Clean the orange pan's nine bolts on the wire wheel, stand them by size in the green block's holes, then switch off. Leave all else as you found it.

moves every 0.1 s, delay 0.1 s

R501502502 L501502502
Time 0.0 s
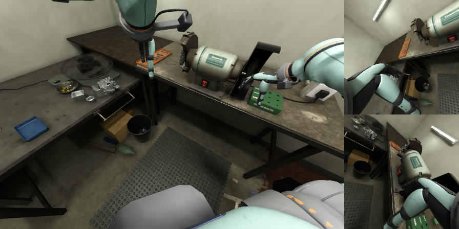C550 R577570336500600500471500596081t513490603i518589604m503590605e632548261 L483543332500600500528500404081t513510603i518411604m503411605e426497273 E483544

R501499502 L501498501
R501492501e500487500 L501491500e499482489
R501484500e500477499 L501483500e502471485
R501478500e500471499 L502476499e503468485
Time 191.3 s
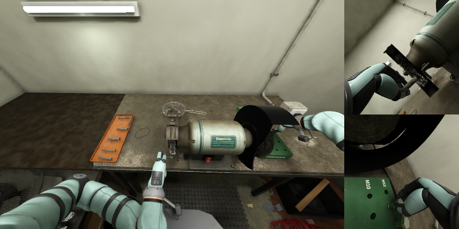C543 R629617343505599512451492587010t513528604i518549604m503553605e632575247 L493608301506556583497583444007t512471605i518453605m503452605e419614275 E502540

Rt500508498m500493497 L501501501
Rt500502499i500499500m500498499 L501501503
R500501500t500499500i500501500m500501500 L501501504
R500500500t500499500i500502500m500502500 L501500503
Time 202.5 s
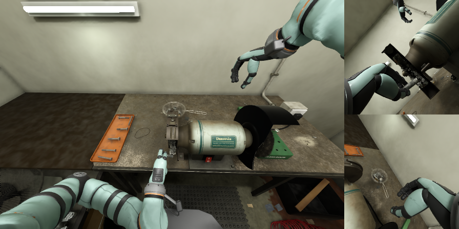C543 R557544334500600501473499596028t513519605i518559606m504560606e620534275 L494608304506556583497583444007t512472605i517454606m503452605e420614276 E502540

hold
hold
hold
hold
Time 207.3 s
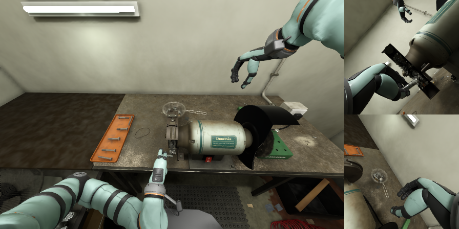C543 R557544334500600501473499596028t513519605i518559606m504560606e620534275 L494608304506556583497583444007t511472605i517454606m503452605e420614276 E502540

hold
hold
hold
hold
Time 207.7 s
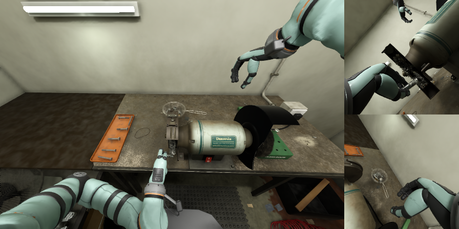C543 R557544334500600501473499596028t513519605i518559606m504560606e620534275 L494608304506556583497583444007t511472605i517454606m503452605e420614276 E502540

hold
hold
hold
hold
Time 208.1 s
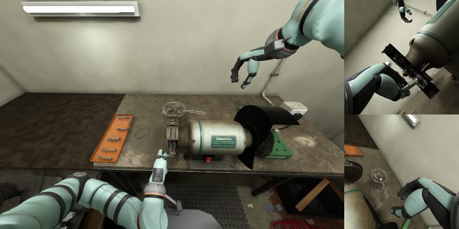C543 R557544334500600501473499596028t513519605i518559606m504560606e620534275 L494608304506556583497583444007t511472605i517454606m503452605e420614276 E502540

hold
hold
hold
hold
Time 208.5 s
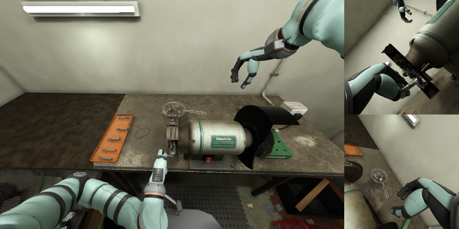C543 R557544334500600501473499596028t513519605i518559606m504560606e620534275 L494608304506556583497583444007t511472605i517454606m503452605e420614276 E502540

hold
hold
hold
hold
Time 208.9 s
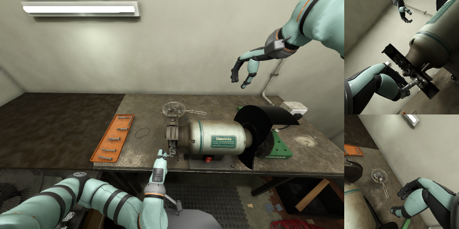C543 R557544334500600501473499596028t513519605i518559606m504560606e620534275 L494608304506556583497583444007t511472605i517454606m503452605e420614276 E502540

hold
hold
hold
hold
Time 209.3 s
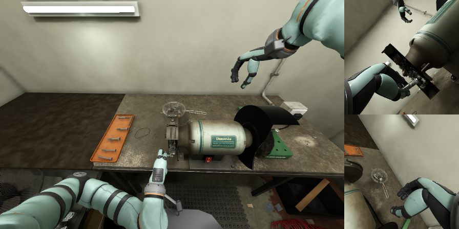C543 R557544334500600501473499596028t513519605i518559606m504560606e620534275 L494608304506556583497583444007t511472605i517454606m503452605e420614276 E502540

Lt506481493
hold
hold
hold
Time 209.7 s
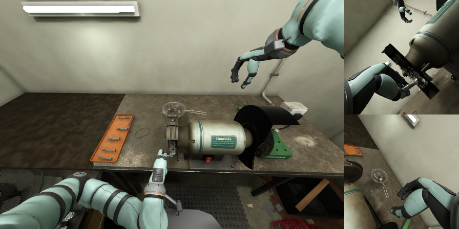C543 R557544334500600501473499596028t513519605i518559606m504560606e620534275 L494608304506556583497583444007t511472605i517454606m503452605e420614276 E502540

hold
hold
hold
hold
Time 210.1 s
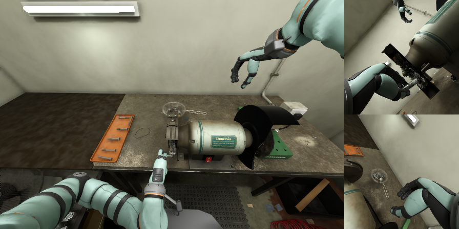C543 R557544334500600501473499596028t513519605i518559606m504560606e620534275 L494608304506556583497583444007t512472605i517454606m503452605e420614276 E502540

hold
hold
hold
hold
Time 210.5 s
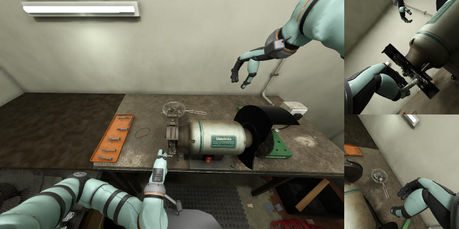C543 R557544334500600501473499596028t513519605i518559606m504560606e620534275 L494608304506556583497583444007t512472605i517454606m503452605e420614276 E502540

hold
hold
hold
hold
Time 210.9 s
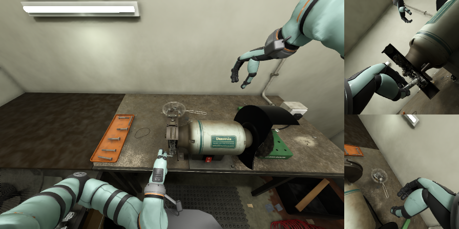C543 R557544334500600501473499596028t513519605i518559606m504560606e620534275 L494608304506556583497583444007t512472605i517454606m503452605e420614276 E502540

hold
hold
hold
hold
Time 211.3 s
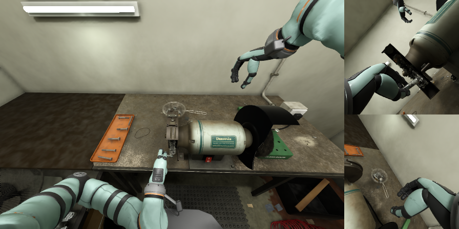C543 R557544334500600501473499596028t513519605i518559606m504560606e620534275 L494608304506556583497583444007t512472605i517454606m503452605e420614276 E502540

L500501499
hold
L500501498
L500502498
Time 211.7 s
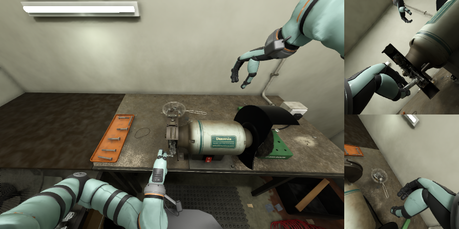C543 R556544334500600501473499596028t513519605i518559606m504560606e620534275 L494608303506556583497583444007t512472605i517454606m503452605e419614276 E502540

L500502497
L499503496
L495503495t503481493m500505498
R499501499 L490504495
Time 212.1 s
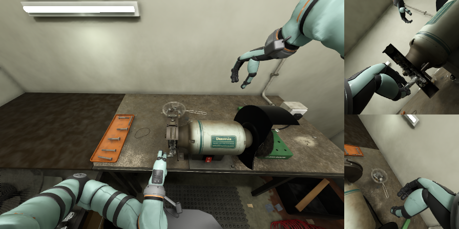C543 R557544334500600501473499596028t513519605i518559606m504560606e620534274 L493608302506556583497583444007t513471605i517452606m503452605e419614275 E502540

R493501499 L484504498501500502500i500512495
R485501499500499500500 L479503502502501505500e479485506
R473501499500498500500 L479503509502502510500e478477514
R461502499500497500500 L482504516503503515500e480470520
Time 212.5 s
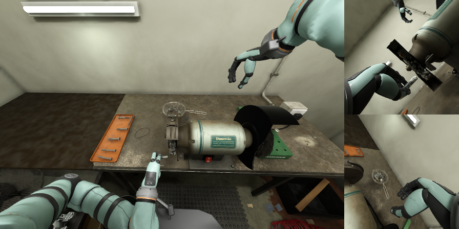C543 R553544334500600500473499596028t513519605i518559606m504560606e618533277 L487609302505555584494584445007t514471605i518452606m503452605e412611275 E502540

R451502499500496500500 L485501522505503519500t501482493e482464524
R445502499500495500500 L486498525505504522500e485458526
R442502498500494500500 L487496525505505524500e486453526
R442502498501495501500 L487495524505505525500e488450524
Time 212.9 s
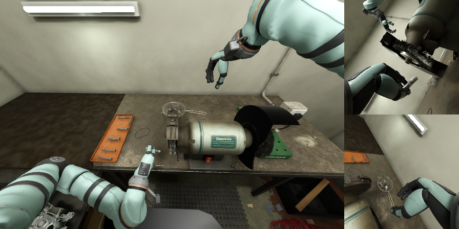C543 R533544334500600500467500594028t513519605i518559606m504560606e606531288 L479609311495549587468582452007t514471604i518452606m503452605e404596285 E502540

R442501498501495501500 L488491524505505524500e491447521
R443502499500495501500 L490488524505505524500e493445518
R444503499500495501500 L492485524505505525500e495443515
R447504499501496501500 L492482524505505525500t500483494m501505498e498439512
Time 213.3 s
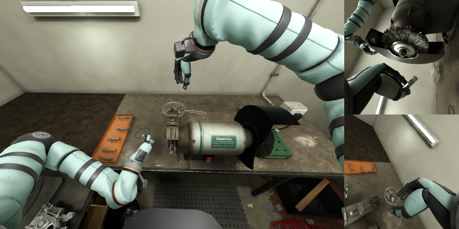C543 R507545333500600500460500592028t513520605i518559606m504560606e586528299 L474605323486538592436567462007t513471604i518452606m503452605e400575294 E502540

R453508501 L492479523506505525500
R459512503501499501500 L492478521506505525500
R465515504 L492477519505505524500
R470517505501501501500 L492476517505505524500e499439491
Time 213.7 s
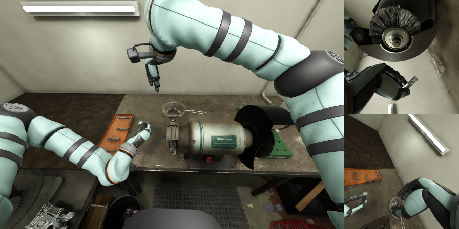C543 R485548334500600500456500590028t513520605i518559606m504560606e567528303 L470595333481522596412540474007t513471605i518452606m503451605e400551297 E502540

R472518506 L492476512505504522500e493449485
R473518507500502501500 L492477507504503519500e487463479
R475517506 L493481501503502514500e483476478
R479514504501501501500 L496486496502502509500e486485481
